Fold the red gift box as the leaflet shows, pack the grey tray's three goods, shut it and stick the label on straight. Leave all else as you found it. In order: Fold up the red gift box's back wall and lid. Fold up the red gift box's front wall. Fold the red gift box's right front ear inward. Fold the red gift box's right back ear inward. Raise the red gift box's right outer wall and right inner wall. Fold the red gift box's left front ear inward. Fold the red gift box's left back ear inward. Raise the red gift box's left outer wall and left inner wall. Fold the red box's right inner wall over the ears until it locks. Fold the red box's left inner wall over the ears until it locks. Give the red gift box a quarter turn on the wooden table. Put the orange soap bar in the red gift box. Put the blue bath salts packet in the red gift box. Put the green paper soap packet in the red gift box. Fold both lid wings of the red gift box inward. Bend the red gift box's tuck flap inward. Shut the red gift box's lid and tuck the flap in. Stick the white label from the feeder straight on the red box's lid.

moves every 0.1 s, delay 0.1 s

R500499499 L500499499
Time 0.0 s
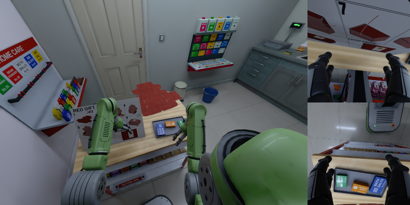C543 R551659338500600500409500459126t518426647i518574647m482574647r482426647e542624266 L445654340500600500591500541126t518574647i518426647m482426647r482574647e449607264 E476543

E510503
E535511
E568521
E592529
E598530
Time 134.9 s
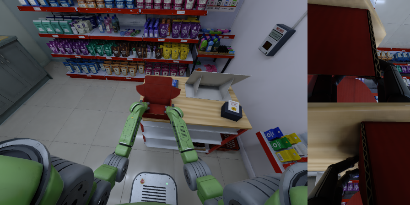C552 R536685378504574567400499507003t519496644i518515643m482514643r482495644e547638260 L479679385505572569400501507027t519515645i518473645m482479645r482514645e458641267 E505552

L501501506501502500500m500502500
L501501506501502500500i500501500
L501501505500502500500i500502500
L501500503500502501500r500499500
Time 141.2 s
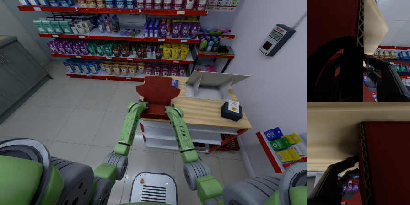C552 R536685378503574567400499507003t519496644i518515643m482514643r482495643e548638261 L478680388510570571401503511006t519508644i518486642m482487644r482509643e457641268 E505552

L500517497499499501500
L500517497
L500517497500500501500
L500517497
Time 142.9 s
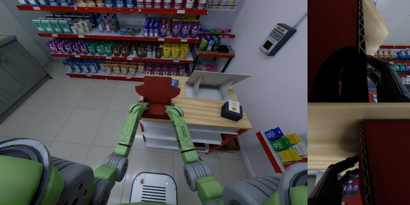C552 R536682376504575567400500507003t519496644i518515643m482515643r482495643e548637258 L478681386508570571401500511007t519508645i518486643m482488645r482509644e457641265 E505552

R510482480501498500500 L511481477500498500500e500503486
R510486480 L511485477500498500500e500503486
R509490484500499500500 L509488482500498500500m500511496e499502489
R505494492 L505494490
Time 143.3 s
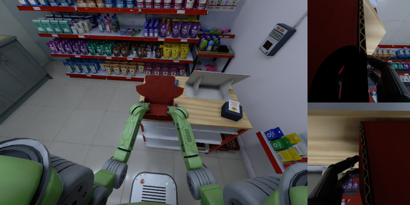C552 R540675370503574567400499505003t519496644i518515643m482514643r482495643e549637252 L482673378507570571400500510007t519509645i518486643m482488645r482509644e457642260 E505552

L502499496
hold
hold
hold
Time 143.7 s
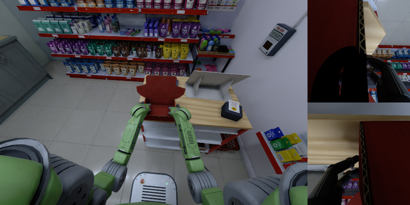C552 R541674368502574567400499504003t519496644i518515643m482514643r482495643e550637250 L483672376506570571400500509007t519509645i518486643m482488645r482509644e457642258 E505552

B500504497
B501509492
B502517486
B504524481
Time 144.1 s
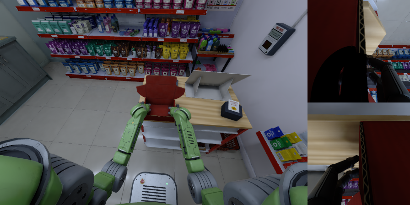C552 R540674368502574567400499504003t519496644i518515643m482514643r482495643e549637250 L483672376506570571400499509007t519509645i518486643m482488645r482509644e456642259 E504552

B505531475
B506536470
R498499499 B506542465
B507548460
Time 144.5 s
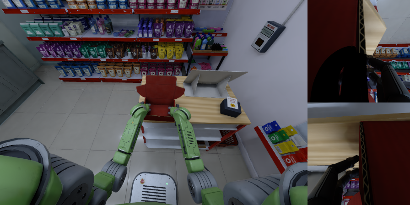C552 R540674368502574567400499504003t519496644i518515643m482514643r482495643e549637250 L483672376506570571400500509007t519509645i518486643m482488645r482509644e456642259 E504552

B509552456
B510556453
B511560450
B511564447
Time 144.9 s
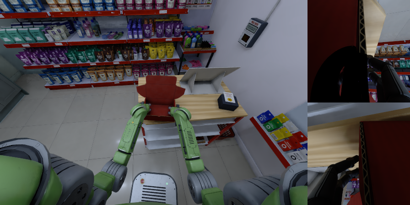C552 R541673368502574567400499504003t519496644i518515643m482514643r482495643e549637251 L483672376506570571400500509007t519509645i518486643m482488645r482509644e456642259 E504552

B512567445
B512569443
B512569442
B512569441
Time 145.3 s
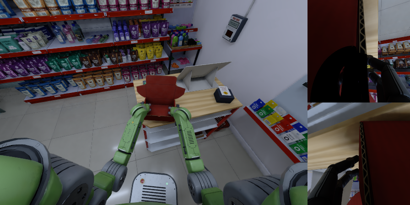C552 R541673368502574567400499504003t519496644i518515643m482514643r482495643e550637250 L483672376506570571400500509007t519509645i518486643m482488645r482509644e457642259 E504552

B513569442
B513569442
B512567444
B511564446
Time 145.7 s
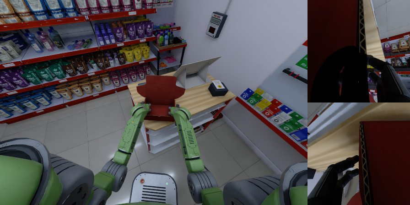C552 R541673368502574567400499504003t519496644i518515643m482514643r482495643e550637251 L483672376506570571400500509007t519509645i518486643m482488645r482509644e457642259 E504552

B511562449
B510558452
R501500499 B509554455
B508549459
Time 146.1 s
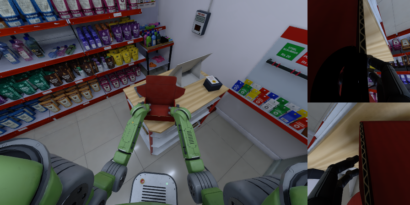C552 R541673368502574567400499504003t519496644i518515643m482514643r482495643e550637250 L484672376506570571400500509007t519509645i518486643m482488645r482509644e457642259 E505552

B507543464
B506538469
B505532473
B504526478
